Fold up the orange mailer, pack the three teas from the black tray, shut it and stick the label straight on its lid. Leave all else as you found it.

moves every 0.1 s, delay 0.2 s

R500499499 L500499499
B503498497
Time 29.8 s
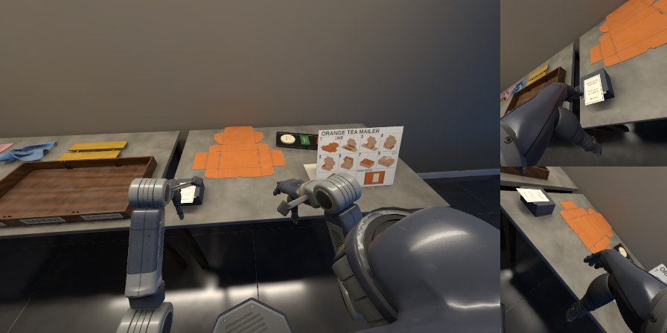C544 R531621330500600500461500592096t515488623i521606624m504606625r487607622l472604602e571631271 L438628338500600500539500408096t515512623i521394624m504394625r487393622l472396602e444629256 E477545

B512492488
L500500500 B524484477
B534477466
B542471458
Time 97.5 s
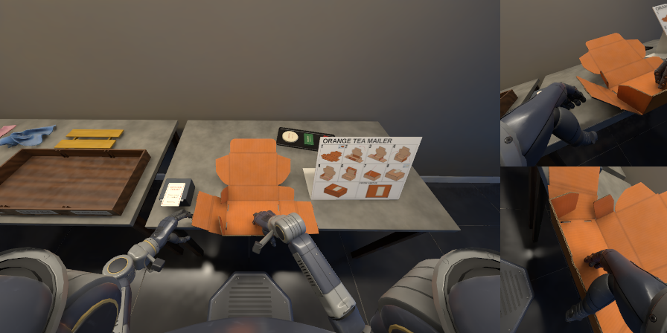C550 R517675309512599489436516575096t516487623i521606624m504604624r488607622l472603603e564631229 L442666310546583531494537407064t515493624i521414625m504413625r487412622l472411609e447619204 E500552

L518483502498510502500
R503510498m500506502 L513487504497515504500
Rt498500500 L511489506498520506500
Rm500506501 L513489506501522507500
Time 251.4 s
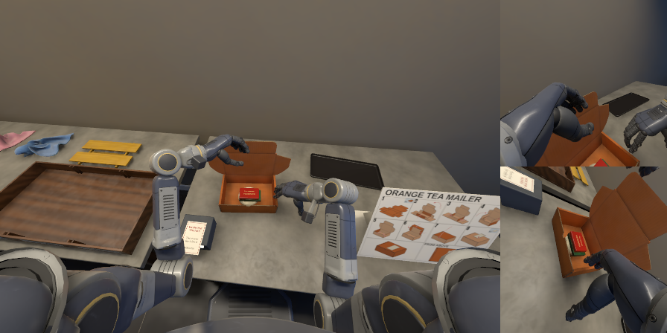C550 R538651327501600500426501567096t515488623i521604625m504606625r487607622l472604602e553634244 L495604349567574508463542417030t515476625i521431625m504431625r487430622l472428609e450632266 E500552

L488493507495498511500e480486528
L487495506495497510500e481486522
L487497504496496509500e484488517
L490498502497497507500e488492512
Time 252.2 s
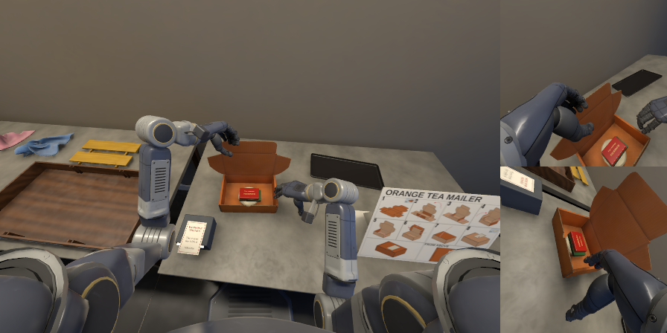C550 R538651327501600500426501567096t515488623i521604625m504606625r487607622l472604602e553634244 L487600353547588502461523411030t515476625i521431625m504431625r487430622l472428609e436622286 E500552

hold
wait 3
L502499498
hold
hold
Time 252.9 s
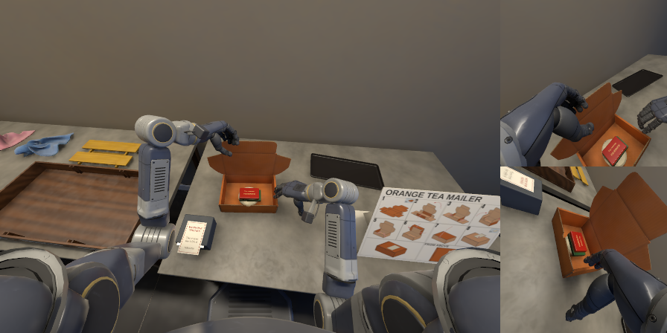C550 R538650327501600500426501567096t515488623i521604625m504606625r487607622l472604602e553634244 L486600353547588502461522411030t515476625i521431625m504431625r487430622l472428609e436622286 E500552

hold
hold
R507491517503507508500t500510502i500495501m500495500r500495500l500496502 Lt500505500i500496500m500495500r500496500l500496500
R513482535507514517500t500517502i500488501m500488500r500488500l500491505 Lt500509500i500492500m500491500r500492500l500492500
R518476546509519522500t500516501m500488500r500488500l500493504 Lt500508500
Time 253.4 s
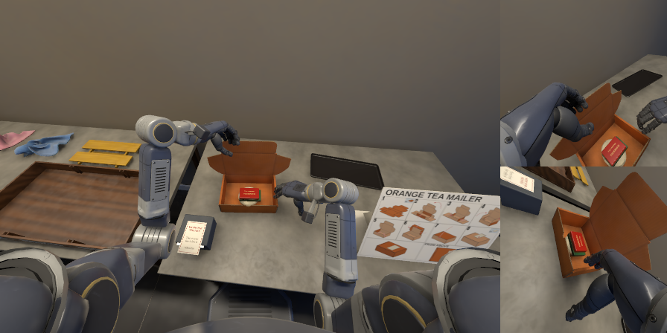C550 R539650328499600500426499568096t515488623i521604625m504606625r487607622l472604603e553634244 L487599353547588502461523411030t515476625i521430625m504431625r487429622l472428609e436622286 E500552

R520475549510521524500t500511500i500494499m500488500r500489500l500497502 Lm500496500
R520476550510520525500t500510500i500493499m500488500r500488500l500494502
R519479549509518524500t500507500i500491500m500488500r500488500l500489503
R515484547506514520500t500506500i500490500m500489500r500488500l500492502
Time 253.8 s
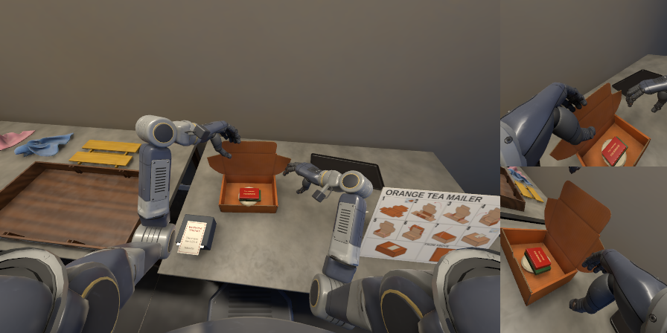C550 R545640349469593518454469583071t515506625i521592626m504591625r487592622l472596607e553634253 L487599353547588502461522411046t515484625i521423625m504422625r487422622l472420609e436622286 E500552

R510490546503508516500t500503500i500491500m500495500r500495500l500492501 L504499501499498499500
R503498547499501512500t500503500i500496500m500496500r500496500l500495500 L522497515493490494500
R497504546495496508500i500498500l500495500 L543496530487482489500
R492507540493492506500t500501500i500498500m500499500l500497500 L553495537484478487500
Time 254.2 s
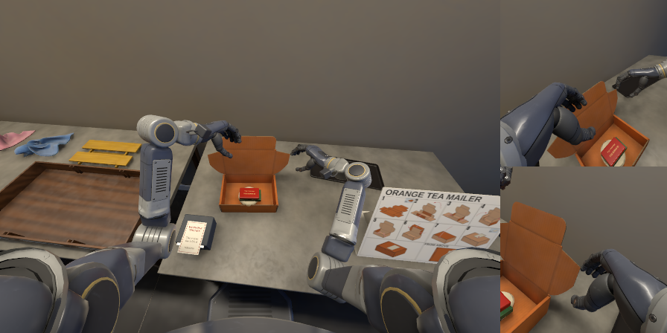C550 R550634371448580530479454586052t515513625i521579626m504580625r487580622l472585609e554632266 L489599355548588502464521409047t515484625i521423625m504422625r487422622l472420609e436622286 E500552

R488508529492490506500t500508499i500494499m500497499 L551495535485478487500
R485505512490489507500t500502500i500498500m500499500 L532495520492485491500
R483502496488488507500i500501500 L511497505
R481501488487488507500t500497500m500501500
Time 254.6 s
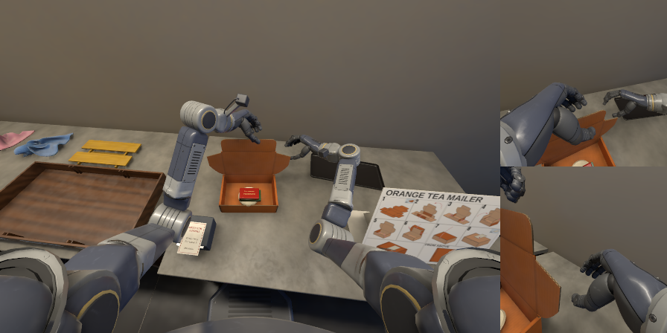C551 R546637385436576513473462588044t515518624i521575625m504577625r487579622l472581609e556623285 L510597369563578499495504400047t515484625i521423625m504422625r487422622l472420609e446616295 E500552

R483502487488490507500
R490502492493494504500
hold
R500499499
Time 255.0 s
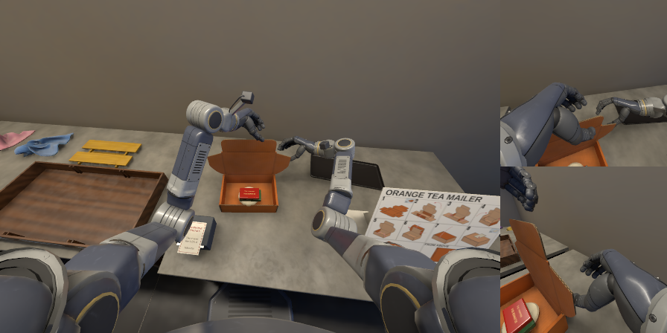C550 R539638381428569489462474589047t515516624i521577626m504578625r487579622l472581609e559618293 L511597370564577501497504400047t515484625i521423625m504422625r487422622l472420609e448616296 E500552

L499499498
hold
hold
R498499499
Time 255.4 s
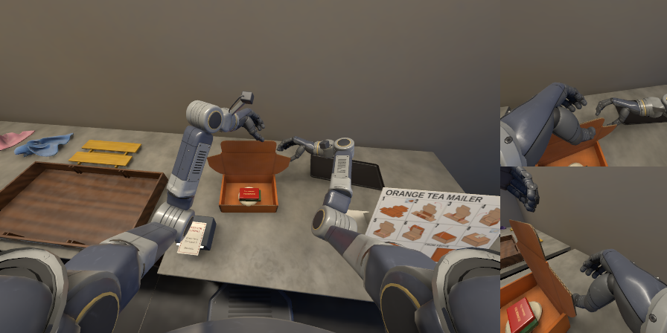C550 R538638380428568488461474589047t515516624i521577626m504578625r487579622l472581609e559618293 L511597369564577501497504400047t515484625i521423625m504422625r487422622l472420609e448616296 E500552

L498499499
L498499499
R499499498
hold
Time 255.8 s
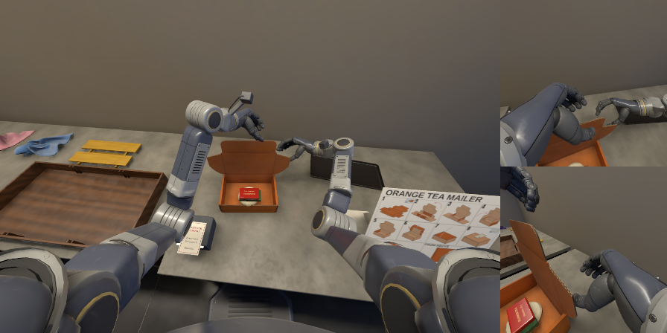C550 R538638380428568488461474589047t515516624i521577626m504578625r487579622l472581609e559618293 L511597369564577501497504400047t515484625i521423625m504422625r487422622l472420609e448616296 E500552

hold
L502510500499499500500t500493500i500505500m500505500r500505500l500506500
L504521500
L505528500i500505500m500505500r500506500
L504528501t500495500i500505500m500505500r500506500l500506500
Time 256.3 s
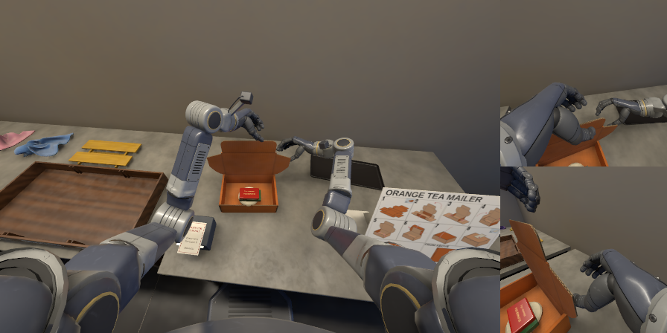C550 R538638380428568488461474589047t515516624i521577626m504578625r487579622l472581609e559618293 L511598370564577501498503400045t515483625i521423625m504423625r487422622l472421609e448616296 E500552

R499499499500499500500 L504523501500499500500t500495500i500505500m500505500r500506500
L503516500i500505500m500505500r500506500l500505500
R500499499 L501508499t500495500i500505500m500505500r500506500l500505500
Lt500495500i500505500m500505500r500506500l500505500
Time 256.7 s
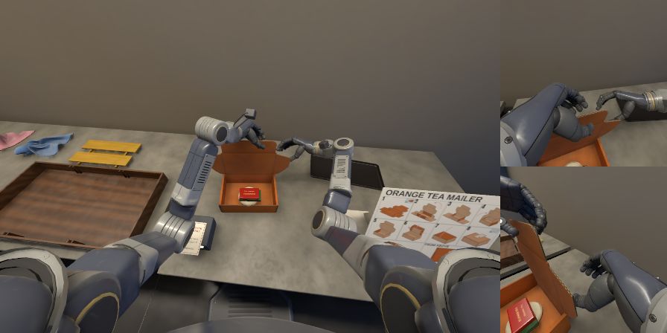C550 R538638380428568488461474588047t515516624i521577626m504578625r487579622l472581609e559618293 L513610371564577501499503400030t515475625i521430625m504430625r487430622l472429609e448621290 E500552

Lt500495500i500505500m500505500r500506500l500505500
Lt500495500i500505500m500505500r500506500l500505500
Lt500495500i500505500m500505500r500506500l500505500
Lt500495500i500505500m500505500r500506500l500505500
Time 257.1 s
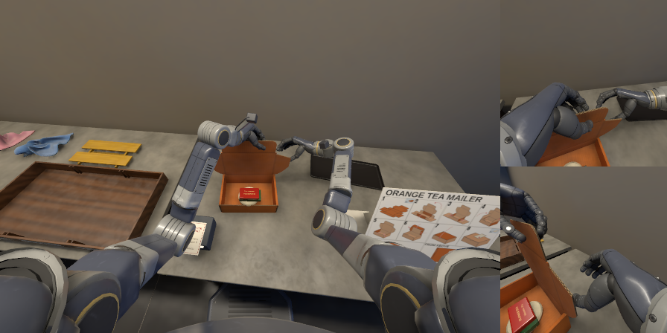C550 R538638380428568488461474588047t515516624i521577626m504578625r487579622l472581609e559618294 L513612371564577501499503400018t515470625i521436625m504436625r487438622l472435609e448621289 E500552

Lt500495500i500505500m500505500r500506500l500505500
Lt500495500i500506500m500505500r500506499l500505500
R499499499500499500500 Lt500494500i500506500m500506500l500505500
Lt500497500i500506500m500506500l500504500
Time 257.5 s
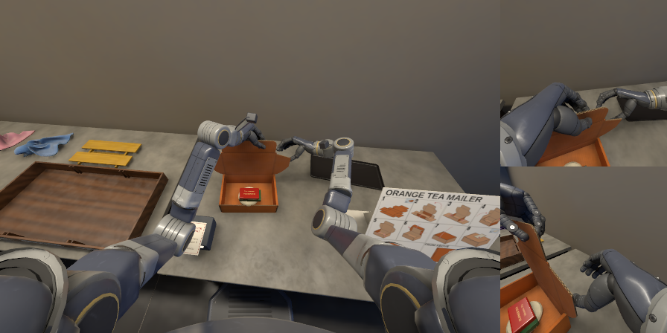C550 R538638380428568488461474588047t515516624i521577626m504578625r487579622l472581609e559618294 L513612371564577501499503400007t515464625i521442626m504442626r487445622l472441609e448621289 E500552

Lt500491497i500504498m500501499r501502499l500504500
Lt502477490i499510495m500504497r501504499
L500500499t505464480i499516490m500507494r501505498
Lt505463479i499519490m500509495l501502499
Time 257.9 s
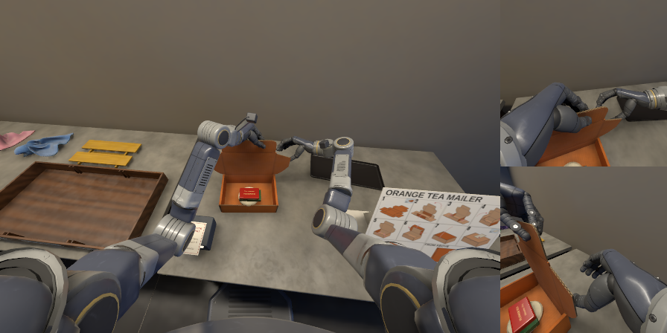C550 R538637380428568487460474588047t515516624i521577626m504578625r487579622l472581609e559617294 L513612371564577502499503400000t515462625i521447626m504447626r487448622l472447609e448621289 E500552

L499501499i499521490m501510495r501507497l501503499
R499499497 L499503499
R499499490
R498499483 L500503498
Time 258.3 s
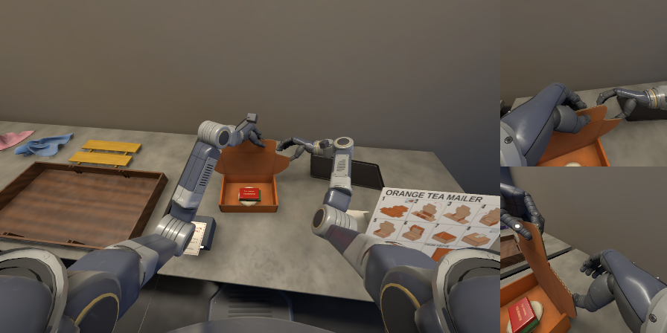C550 R538638380428568487460474588047t515516624i521577626m504578625r487579622l472581609e559617294 L513612371564577502499503400000t515458624i520446625m504447625r487448622l472448609e448621289 E500552

R497499477
R495499474
R490499476
R485500481t503494501
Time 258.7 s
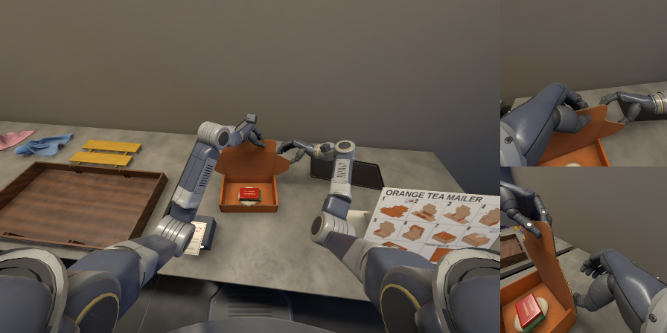C550 R537637375428569487460474588044t514519624i521577626m504578625r487579622l472581609e558621289 L513613371564577502499503400000t517459624i522447625m505448625r487449621l473449609e448622288 E500552

R482500486
R478500490t504493501
R476500496t504495501
R476500501t504497501
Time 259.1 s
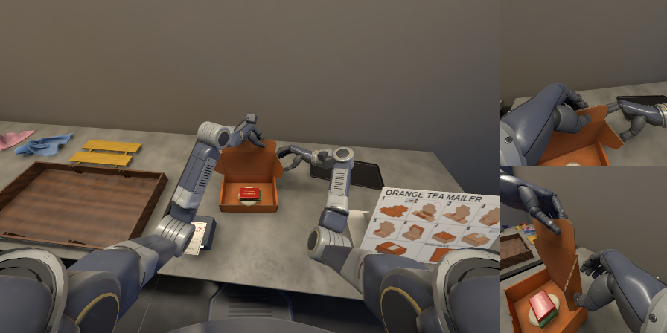C550 R532637367428569487460474588045t513517624i521577626m504578625r487578622l472581609e555626281 L513613371564577502499503400000t517459624i522447625m505448625r487449621l473449609e448622289 E500552

R479500503t504499500
R485500503t502505499i500498499r500495500l500494500
R499499502t501510499i500497500m500499500
R514499500t500510499i500497500 Lt503465480i497521489r502506497
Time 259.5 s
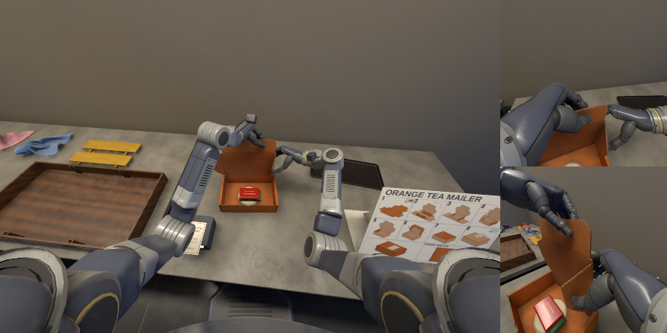C550 R523637367428568487460475588051t515512625i521578626m504578625r487578622l472581609e552627279 L513613371564577502499503400000t517459624i522447625m505448625r487449621l473449609e448622289 E500552

R525499498t499502500i500501500m500500501r500503500l500504500
R526499498m500501500
R517499499t500497500i500502500 L500503499
hold
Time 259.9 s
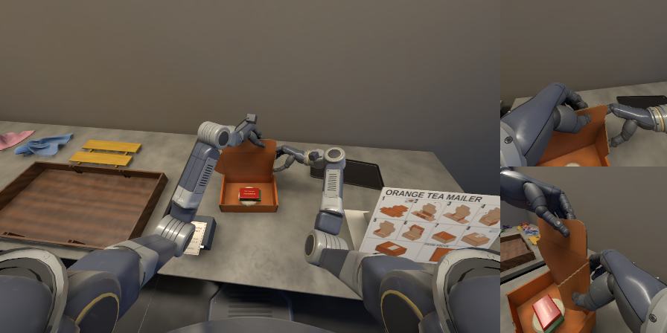C550 R527637367428568487460474588043t515518624i521576625m504577625r487574622l472576609e553626280 L513613371564577502499503400000t516459624i521447625m505447625r488449621l473449609e448622289 E500552

hold
Rt500499500
L499499499500500500500
hold
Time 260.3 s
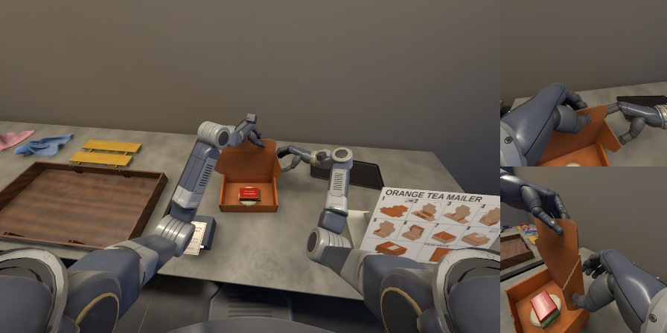C550 R532637367428568487460474588047t515516624i521578625m504578625r487578622l472580609e555626281 L513613371564577502498504400000t516459624i521447625m505447625r488449621l473449609e448622289 E500552

hold
Rt501499501 L500500499t502466481m500509496l501502499
Rt501500501
R500495498499502499500 Lt501476489i499514493m500506497r500504498l501501500
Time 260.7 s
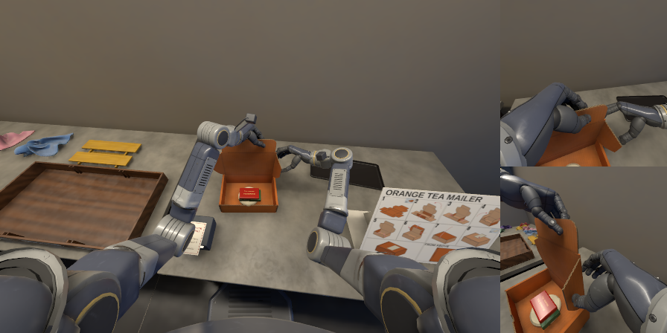C550 R532637367428568487460474588048t514515624i521578625m504578625r487578622l472580609e555626281 L513613371564577502498504400000t516459624i521447625m505447625r488449621l472449609e448622289 E500552

R500483500496507498500 Lt500494498i500503499m500501499r500501500l500501500
R500472502494512496500 Lt500501500i500499500m500499500r500499500l500499500
R499465502493514495500 Lt500502500i500498500m500498500r500497500
R498464503492515495500t501501499 Lt500503500i500496500m500496500r500496500l501499499
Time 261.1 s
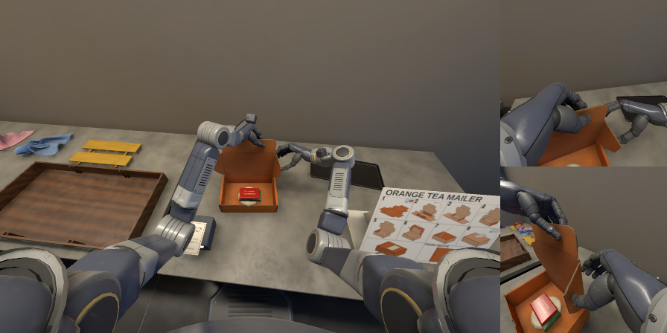C550 R532633367429569489466479591048t515515625i521578625m504578625r487578622l472580609e554626280 L513613371564577502498504400000t516460624i521446625m505447625r488448622l472449609e448622289 E500552

R497464505491517495500 Lt500504500i500494500m500494500r500493500l500494500
R495467506491517495500 L497500499t500514500i500487500m500487500r501489500l500479500
R492472505492515496500 L491500499499499500500t499521500i500481500m500481500r500480500l499475501
R487480504494511497500 L481500499i500483500m500483500l499483501
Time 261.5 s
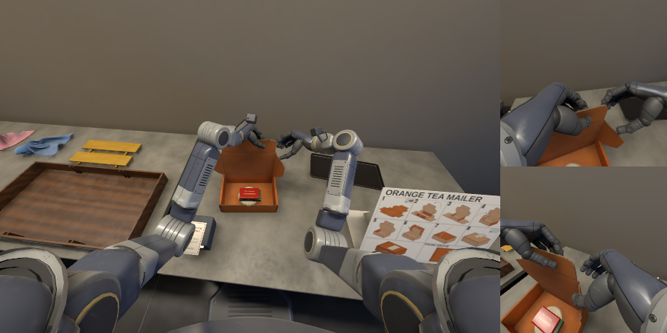C550 R531618370433574497488493599047t515516624i521578625m504578625r487578622l472580609e553625282 L513613371564577502498503400008t516464624i521441625m505442625r488443622l473445609e448622289 E500552

R478490502497505498500 L468498499m499489500r499487500l500489500
R470498500 L457496499499500500500
R461501499500500500500 L448495499
R454501498 L444495500499500500500
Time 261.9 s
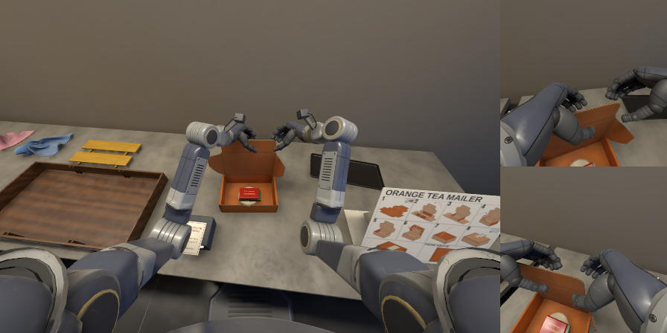C550 R524611371436577500501500600047t515516624i521578625m504578625r487578622l472580609e550623286 L503613371564577501499502400046t515483624i521423625m504423625r488424622l472422610e446622287 E500552

R450501498 L444495500499500500500
R451501499 L447495500499500500500
R455500500 L453497500499500500500
R462500499 L460499503501502500500
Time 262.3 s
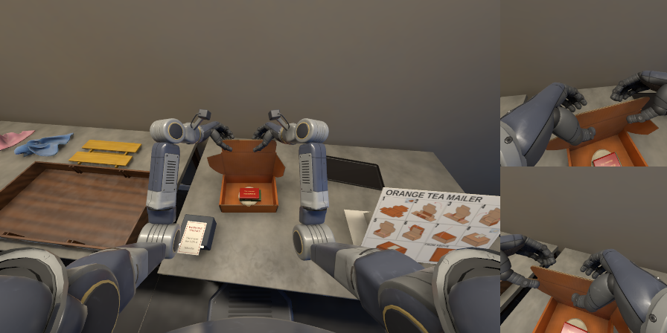C550 R507612371436577500500501600047t515516624i521578625m504578625r487578622l472580609e545623285 L482611371564577500500501400047t515484624i521422625m504422625r487422622l473420609e439623286 E500552

R472500499 L470503512507506500500
R483500499 L478507520514510499500
R493500499 L483511525518514498500
L488511524518513498500
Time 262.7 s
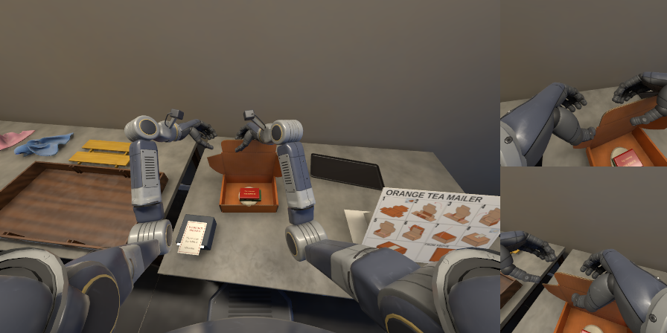C550 R489612372436577500500501600047t515516624i521578625m504578625r487578622l472580609e540622286 L463611375565576501493507401047t515484624i521422625m504422625r487422622l473420609e434621286 E500552

L494505514511507499500
L499501503504502500500
hold
hold
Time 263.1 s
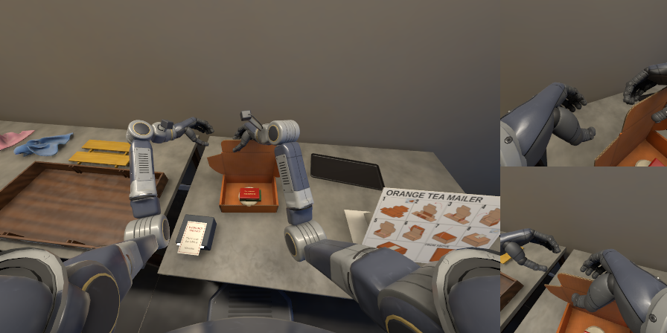C550 R488612371436577500501500600047t515516624i521578625m504578625r487578622l472580609e539622285 L459615384567574506479527406047t515484624i521422625m504422625r487422622l473420609e432619288 E500552

hold
hold
R502499500 L502500499
L503500499
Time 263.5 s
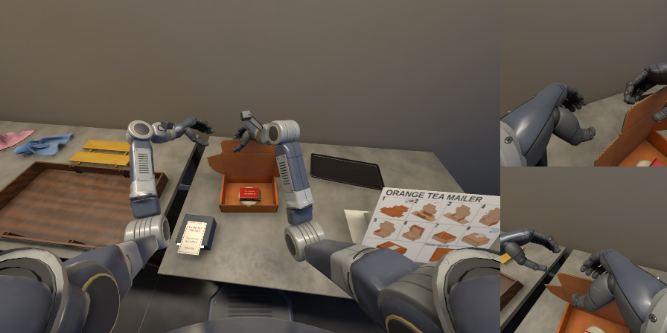C550 R488612372436577500501500600047t515516624i521578625m504578625r487578622l472580609e539622286 L459615384567574507479527406047t515484624i521422625m504422625r487422622l473420609e432619288 E500552

hold
hold
hold
R497500499t500504500i500496500m500496500r500495500l500496500 L502506498500502499500
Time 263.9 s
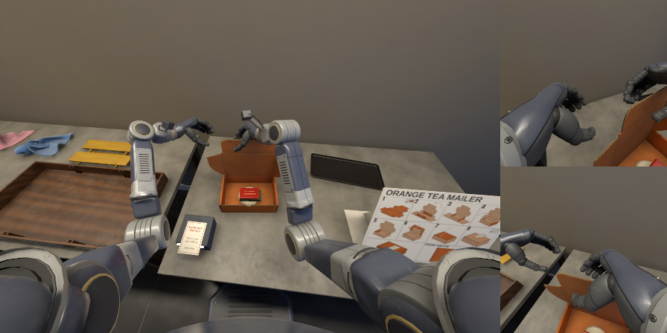C550 R489612372436577500501500600047t515516624i521578625m504578625r487578622l472580609e539622286 L459615384567574507479527406047t515484624i521422625m504422625r487422622l473420609e432619288 E500552

R493500499i500495500l500495500 L503513498499504499500
Rt500504500i500495500m500496500r500495500 L503518499499506499500
R498499499t500504500i500495500m500496500r500494500l500495500 L503520499499507498500
Ri500495500m500496500r500494500l500495500 L503521498499507498500
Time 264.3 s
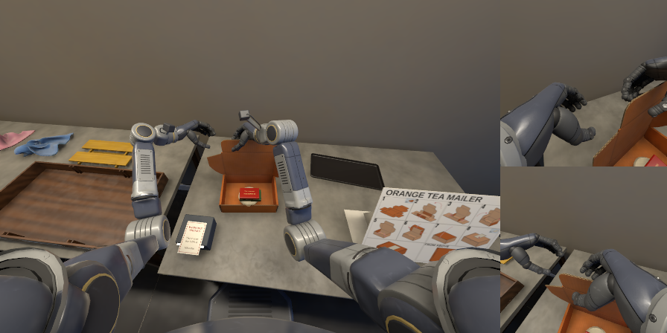C550 R487612372436577500501500600040t515519624i521574625m504575625r487574622l472576609e539621286 L460619383568573503476527407047t515484624i521422625m504422625r487422622l473420609e432619288 E500552

Rt499503500i500495500m500496500r500494500l500495500 L504521498499507498500
Rt499503500i500495500m500496500r500494500l501495500 L504521498498507498500
Rt500504500i500495500m500496500r500494500l501495500 L503521498498506498500
Rt500504500i500495500m500496500r500494500l500495500 L503518498499505498500
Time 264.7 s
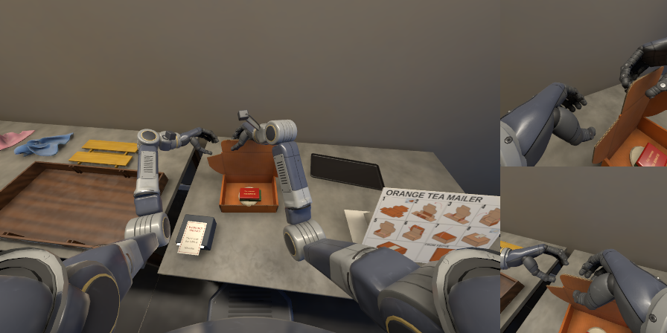C550 R486612372436577500501500600032t515522624i521568625m504570625r487567622l472570609e539621286 L461629383570571494466526409047t515484624i521422625m504422625r487422622l473420609e432618290 E500552

Rt500504500i500495500m500496500r500494500l500495500 L503515498500505499500
Rt500504500i500495500m500496500r500494500l500495500 L503511499500504499500
Rt500504500i500495500m500496500r500494500l500495500 L502507499
R501501499t500504500i500495500m500496500r500494500l500495500 L501502499500501500500
